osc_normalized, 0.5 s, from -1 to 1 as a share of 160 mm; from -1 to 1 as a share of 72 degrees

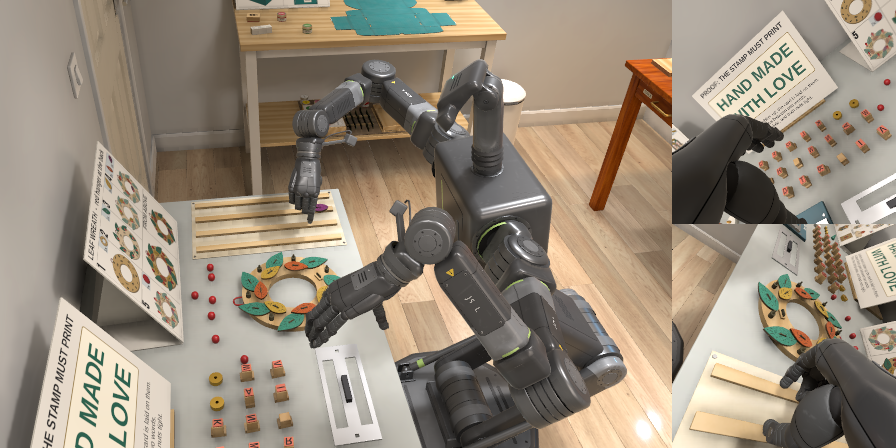R 395 -213 887, 1 0 -100, 24 97 0, 23, tips 15 20 125, 15 73 126, 7 43 74, -10 41 66, -21 39 59. L 425 384 1109, 2 0 -100, -100 0 -2, 96, tips 15 12 123, 21 -106 124, 4 -106 125, -13 -107 122, -28 -104 102. Base. Camera 597 1098 1898, -16 -77 -62, -98 17 3

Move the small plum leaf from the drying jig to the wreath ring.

[-0.182, -0.447, -0.071, 0.022, -0.003, 0.054, 0.52, 0.000, 0.000, 0.000, 0.000, 0.000, 0.000, 0.000, 0.000, 0.000, 0.000, 0.000, 0.000, 0.000, 0.000, 0.000, -0.002, -0.003, 0.002, 0.000, 0.000, 0.000, -1.00, 0.000, 0.000, 0.000, 0.000, 0.000, 0.000, 0.000, 0.000, 0.000, 0.000, 0.000, 0.000, 0.000, 0.000, 0.000, 0.000, 0.000, 0.000]
